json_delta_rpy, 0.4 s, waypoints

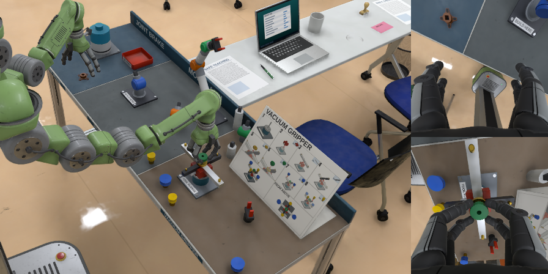R 667 -155 142, 1 0 -100, 100 4 1, 20, tips 19 -18 146, 18 18 146, -18 18 146, -18 -19 146. L 440 476 185, 3 0 -100, 53 -85 1, 126, tips 18 74 147, 18 -74 147, -18 -74 147, -18 74 147. Base. Camera -2 -1156 1400, 40 60 -70, 87 -50 7

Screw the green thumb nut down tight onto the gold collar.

{"right": {"position": {"x": -0.4, "y": -0.1, "z": -1.2}, "rotation": {"roll": -0.3, "pitch": 0.5, "yaw": 50.9}, "grip": 0.21, "thumb": {"thumb_x": 0.0, "thumb_y": -2.8, "thumb_z": 0.0}, "index": {"index_x": 0.0, "index_y": 3.3, "index_z": 1.0}, "middle": {"middle_x": 0.0, "middle_y": 3.6, "middle_z": 1.0}, "ring": {"ring_x": 0.0, "ring_y": -2.5, "ring_z": 0.5}}, "left": {"position": {"x": 0.2, "y": -0.4, "z": 0.1}}, "base": {"forward": -0.2, "left": 0.0, "turn_left": 0.0}}
